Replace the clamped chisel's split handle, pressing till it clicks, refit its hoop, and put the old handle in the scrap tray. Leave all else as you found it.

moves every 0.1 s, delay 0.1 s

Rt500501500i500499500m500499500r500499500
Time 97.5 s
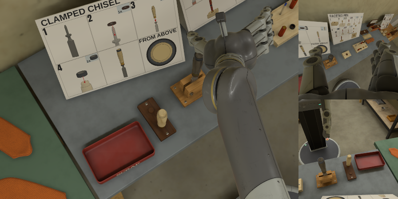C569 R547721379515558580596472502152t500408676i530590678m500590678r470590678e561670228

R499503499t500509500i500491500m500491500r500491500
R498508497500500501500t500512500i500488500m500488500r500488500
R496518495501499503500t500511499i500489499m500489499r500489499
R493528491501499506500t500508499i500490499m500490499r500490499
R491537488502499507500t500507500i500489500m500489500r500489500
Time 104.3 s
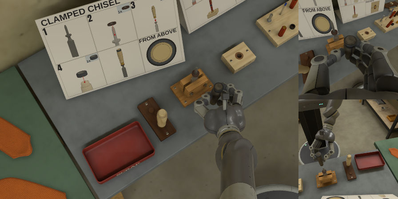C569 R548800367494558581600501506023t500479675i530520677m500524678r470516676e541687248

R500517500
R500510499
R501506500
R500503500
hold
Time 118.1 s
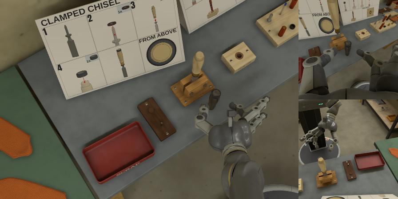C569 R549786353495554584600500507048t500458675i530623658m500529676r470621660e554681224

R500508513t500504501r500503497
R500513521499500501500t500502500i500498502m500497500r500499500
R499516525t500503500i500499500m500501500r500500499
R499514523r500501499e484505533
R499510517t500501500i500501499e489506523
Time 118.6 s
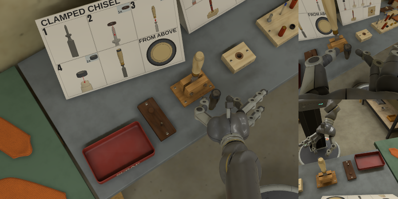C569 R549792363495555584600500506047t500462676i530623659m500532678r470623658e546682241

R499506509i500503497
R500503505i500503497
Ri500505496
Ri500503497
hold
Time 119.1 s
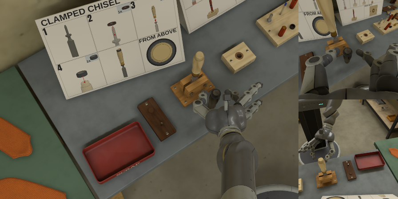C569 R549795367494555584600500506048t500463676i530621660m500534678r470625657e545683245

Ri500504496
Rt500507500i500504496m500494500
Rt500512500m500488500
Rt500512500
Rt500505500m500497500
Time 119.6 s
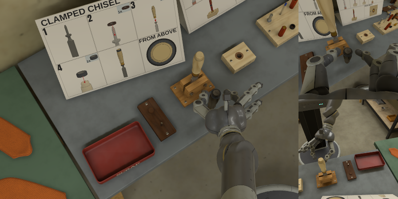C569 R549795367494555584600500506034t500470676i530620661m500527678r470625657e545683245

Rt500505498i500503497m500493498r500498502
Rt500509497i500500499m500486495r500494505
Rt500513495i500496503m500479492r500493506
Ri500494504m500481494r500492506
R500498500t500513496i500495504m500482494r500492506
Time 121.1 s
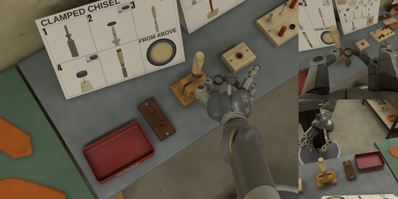C569 R547769369494555583600501507024t500475675i530603674m500522677r470597676e559668236

R477473526501500499500
R475488528
R479500523
R486505514
R494505507
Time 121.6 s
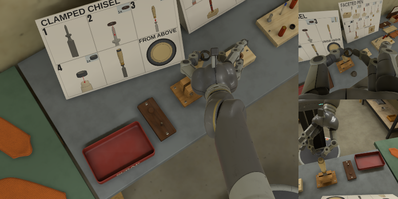C569 R535758382495555583600499506024t500475675i530603674m500522677r470596676e553673239

R497503503
hold
hold
R500502501
R499504503
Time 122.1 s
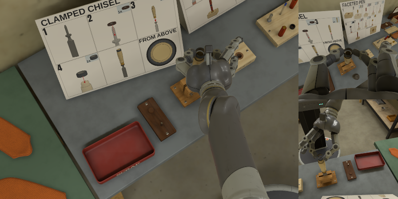C569 R534759383495555584600500507024t500475675i530603674m500522677r470596676e553673241

R499506503
R500507501
R500508500
R500508500
R500508500
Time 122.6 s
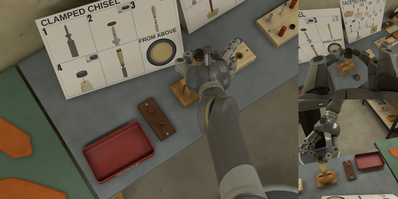C569 R534762384495554584600500507024t500475675i530603674m500522677r470596676e551674243

R500506500
R500504500
hold
hold
R500500500t500509497i500504498m500486495r500499500
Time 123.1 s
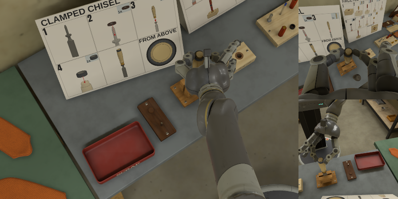C569 R534765384495554584600500507024t500476675i530603674m500522677r470596676e550675244

R500499500t500503499i500502499m500495498
Rt500499500i500499500m500501500r500501500
R500499500t500498500i500498501m500502500r500501500
Rt500497500m500503500
Rt500496500m500503500
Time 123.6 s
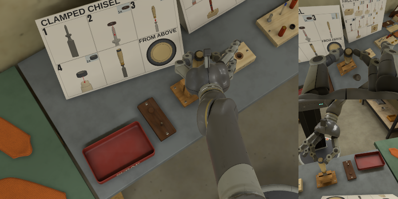C569 R533764384495555584600500507029t500473675i530603673m500526678r470596676e551674243

Rt500487500i500511493m500512500r500514492
Rt500485500i500514491m500514500r500517490
Ri500515489r500520487
Rt500493500i500511491m500506500r500515489
Ri500509492r500511491
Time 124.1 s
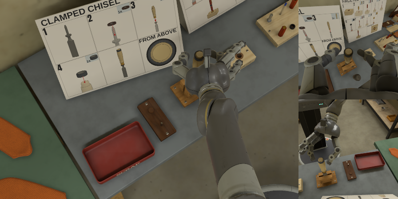C569 R533764384495555584600500507058t500459675i530616664m500540678r470616663e551674243

R500500499i500509492r500508494
R500499494i500508493
R501499487i500503497
R503500475i500504496
R505503465i500503497
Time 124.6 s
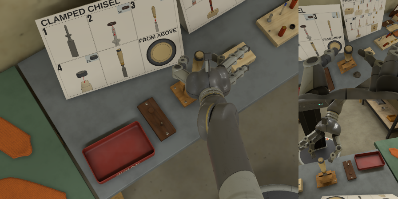C569 R534764378494555584600500507059t500458675i530620661m500540678r470625657e552675237

R509513459500501500500
R513524461500502500500
R516534469500502500500i500505496
R519540476500502500500
R519542481500502500500i500503497e491522492
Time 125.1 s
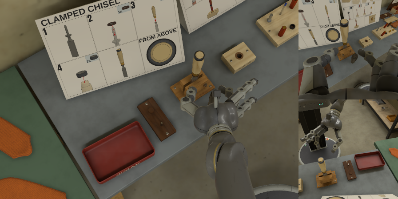C569 R540776360496554584600500505059t500458675i530624658m500540678r470624657e555682222

R518541483500503500500i500500499e489523494
R514533486e491517498
R511523490
R507514494i500501500
R503508497499501500500i500500501
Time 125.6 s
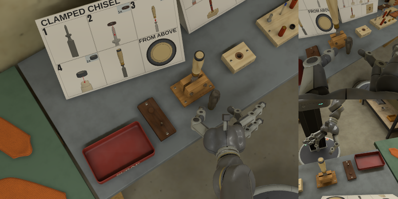C569 R548794352498554584600501502059t500458675i530625656m500540678r470624657e550692219

Ri500500501
hold
hold
R501503505t500501500m500498500
R501507511t500505500i500499500m500492499r500498501
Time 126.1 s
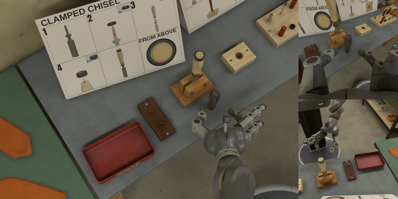C569 R549795353499554584600500501059t500458675i530623658m500540678r470624657e549693220

R500513519t500501500i500501499m500498500r500500499
R500517524t500507499i500500499m500491498r500499501
R501516524499499499500t500501501i500504496m500501501r500502498
R500513520t500504500i500503497m500494500r500499501
R501508512500500500500t500499500i500503497m500504501r500500499
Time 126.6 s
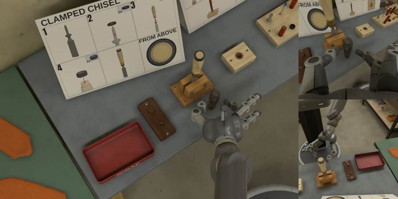C569 R549803364499555584600499501049t500462676i530619662m500534678r470622660e540694239

R500504505t500499500r500505496
R500501502i500503497r500505496
Ri500503497r500505496
Ri500503497
Ri500504496
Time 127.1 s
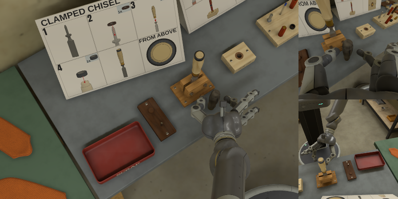C569 R549804366499555584600499501052t500462676i530616665m500537678r470624658e539695241

Rt500504500i500509492m500496500
R500500501t500512500m500489500r500501499
R499500503m500489500
Rt500512500i500506495m500489500
Rm500493500
Rt500504499i500503497m500493498r500501499
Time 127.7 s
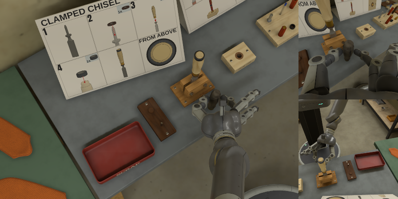C569 R549804367499555584600499501029t500473676i530622660m500525678r470623659e539695242

Rt500510496i500498502m500483493r500498502
Rt500516493i500493506m500473488r500494505
Rt500517493i500491507m500473489r500491507
Rt500518493i500491507m500473489r500491507
R500499500i500492506r500494504
